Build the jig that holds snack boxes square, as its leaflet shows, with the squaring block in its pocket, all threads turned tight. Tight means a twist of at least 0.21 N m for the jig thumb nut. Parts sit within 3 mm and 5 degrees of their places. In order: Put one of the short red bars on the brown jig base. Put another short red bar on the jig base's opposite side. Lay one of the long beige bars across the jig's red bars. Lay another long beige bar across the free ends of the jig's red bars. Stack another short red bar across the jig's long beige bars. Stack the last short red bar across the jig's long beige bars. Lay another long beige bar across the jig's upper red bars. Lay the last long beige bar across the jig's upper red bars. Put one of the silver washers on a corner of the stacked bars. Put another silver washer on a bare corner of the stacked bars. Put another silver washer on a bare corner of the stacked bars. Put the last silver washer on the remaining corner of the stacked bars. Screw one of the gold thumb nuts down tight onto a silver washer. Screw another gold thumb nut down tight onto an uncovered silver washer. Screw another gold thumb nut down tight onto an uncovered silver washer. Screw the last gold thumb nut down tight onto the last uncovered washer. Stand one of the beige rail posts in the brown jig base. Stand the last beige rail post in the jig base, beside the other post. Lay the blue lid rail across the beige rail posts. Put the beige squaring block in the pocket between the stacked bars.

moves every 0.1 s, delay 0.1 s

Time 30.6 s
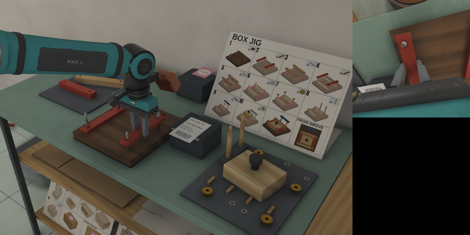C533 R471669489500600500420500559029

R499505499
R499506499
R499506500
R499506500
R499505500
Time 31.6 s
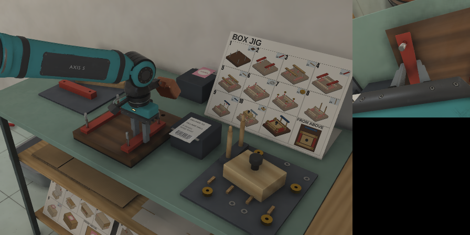C533 R471675489500600500420500559029

R499501500
hold
hold
R499500499500500500513
hold
hold
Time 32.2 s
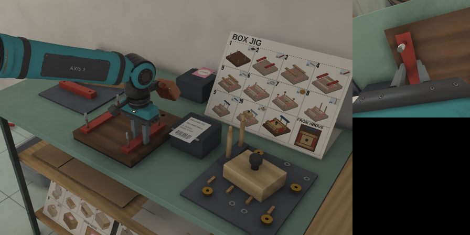C533 R471676489500600500420500559042

hold
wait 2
R499493500
R499485501
R496473506500502500500
R492463514500505500500
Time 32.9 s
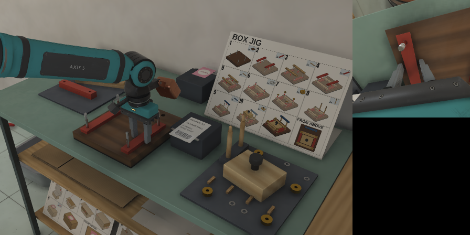C533 R471672490500600500420500560042

R484461529500509500500
R477464542500513500500
R471472552500516500500
R469479556500518500500
R468485559500519500500
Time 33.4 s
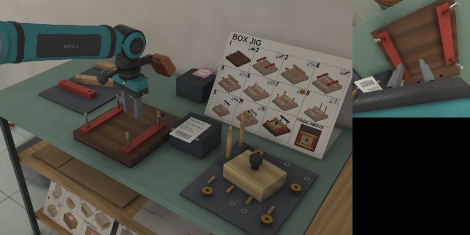C533 R461659508500600500433500574042

R468489560500520500500
R467492560501520500500
R467494560501519501500
R467495560501519501500
R468497561501519501503
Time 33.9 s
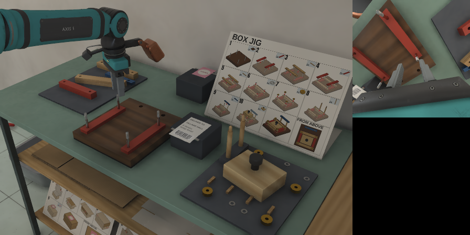C533 R447655534500600500458500591042

R468499561501520500500
R468500560500519500500
R467502560500519500500
R467503560501519501500
R468505560501519501500
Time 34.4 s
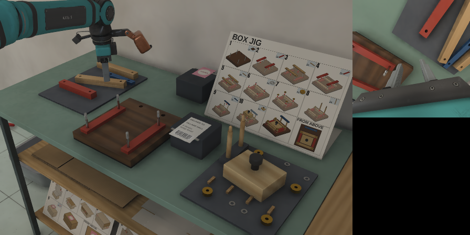C533 R433656560501600500486501599045

R468507559501519501500
R469510559500519500500
R469513558500519500500
R471518553501517500500
R475523546501515500500
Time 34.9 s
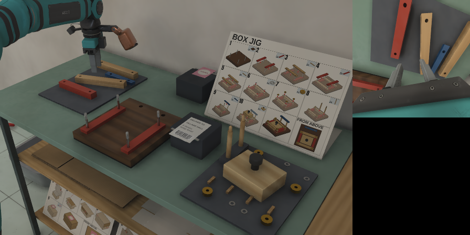C533 R420661586501600499514501599045

R481526534501511501500
R487527523500508501500
R494522513
R497515506501502500500
R499507501
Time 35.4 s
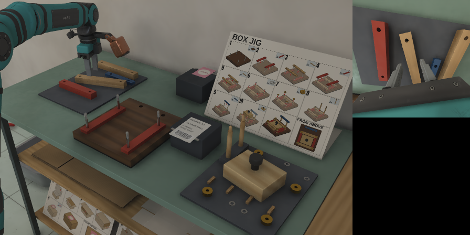C533 R414672597500600500526500597045

hold
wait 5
R501499498
hold
hold
hold
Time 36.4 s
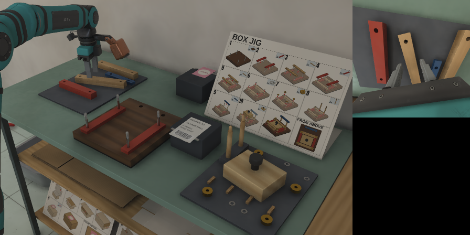C533 R414672596500600500526500597045

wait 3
R501500499
R501502499
R501504499
R500505498500501500500
R500505498
R500505499
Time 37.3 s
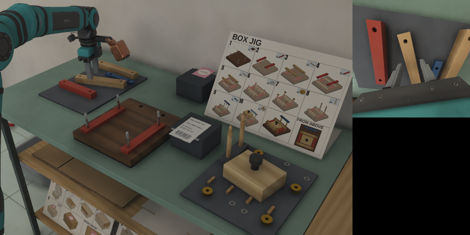C533 R414674596500600500527500596045

R500505499
R500505499
R500505499
R501505499
R501504499
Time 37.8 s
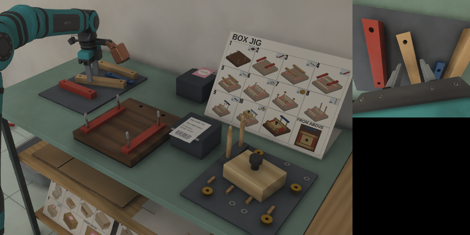C533 R414677596500600500527500596045

R500503499
hold
R500500499
hold
R501499498500500500460
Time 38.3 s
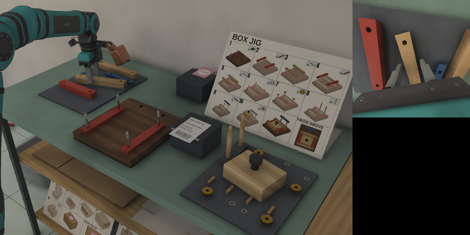C533 R414679596500600500527500596045

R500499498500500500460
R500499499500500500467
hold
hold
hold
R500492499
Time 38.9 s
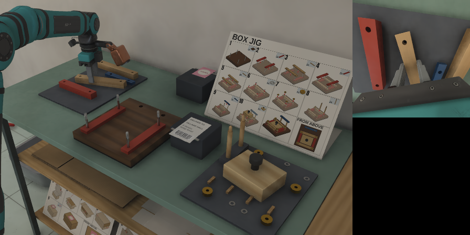C533 R414679596500600500527500596029

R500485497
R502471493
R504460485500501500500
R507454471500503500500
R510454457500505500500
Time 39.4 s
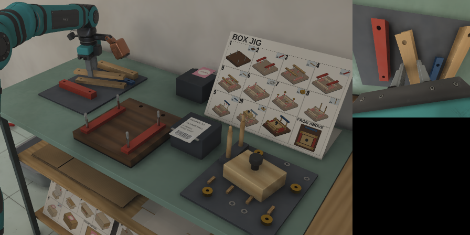C533 R415667592500600500528500596030

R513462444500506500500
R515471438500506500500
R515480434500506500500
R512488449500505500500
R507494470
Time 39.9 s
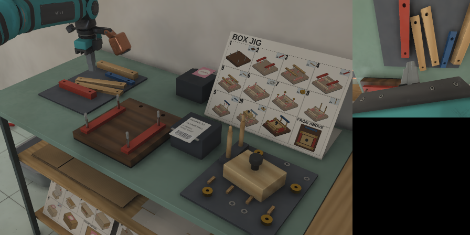C533 R421655567500600501536499593000

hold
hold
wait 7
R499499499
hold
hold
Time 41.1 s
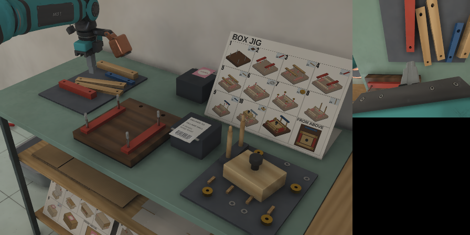C533 R422655565500600500537500593000

hold
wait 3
R502502502500500500510
R505507506500500500521
R510515514
R514523521500500500515
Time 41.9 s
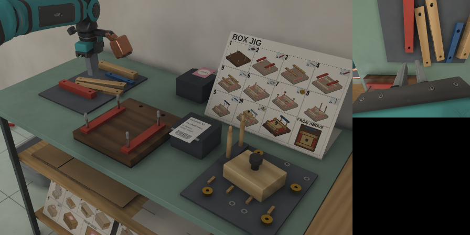C533 R423657567500600500537500593021

R517530526
R517534526500499500505
R513533520
R509529513
R505521507
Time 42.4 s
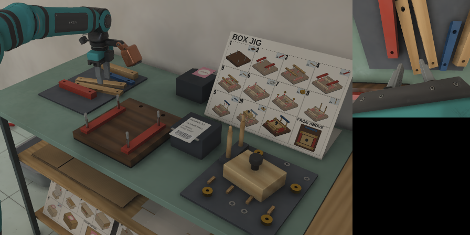C533 R430671577500600500536500593041

R503514503
R501507500
R500502499
hold
hold
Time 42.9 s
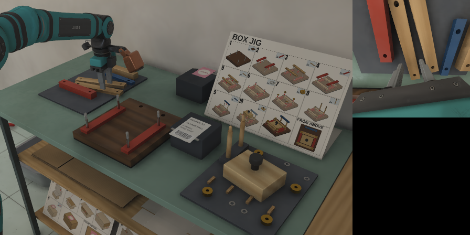C533 R430675578500600500536500593041

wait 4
R500500499
R500502499
R500504499
R500505499
R500505500
R500505499
